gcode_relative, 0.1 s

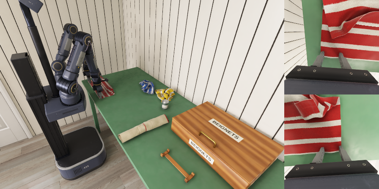R 297 -79 14, 0 0 -100, 0 -100 0, 49. L 298 265 13, 1 0 -100, 1 -100 0, 48. Base. Camera 19 -1288 794, 43 72 -55, 85 -52 -1

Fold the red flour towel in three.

T1 G91 G1 X0.7 Y1.4 Z0.0 A0.0 B0.0 C0.0 S40.7
T2 G91 G1 X-0.5 Y-1.2 Z0.0 A-0.1 B0.4 C0.0 S40.3
